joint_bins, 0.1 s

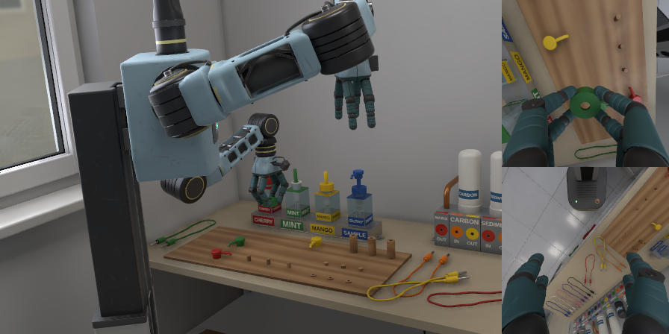R joints 109 21 -88 98 109 -97 -12, 411 -18 1257, 0 0 -100, 0 100 0, 112, tips 19 -66 131, 19 66 131, -19 66 131, -19 -66 131. L joints -13 6 43 121 15 -114 0, 264 453 955, 0 -2 -100, -83 -56 1, 23, tips 19 19 130, 19 -20 131, -19 -20 131, -19 20 131. Torso joints 857. Base. Camera 112 -1282 1482, 6 97 -24, 99 -8 -8

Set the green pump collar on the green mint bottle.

128 128 128 128 128 128 128 255 128 128 128 128 128 128 128 128 128 128 128 128 130 146 126 117 142 128 150 19 128 128 128 128 128 128 128 128 128 128 128 128 128 128 128 128
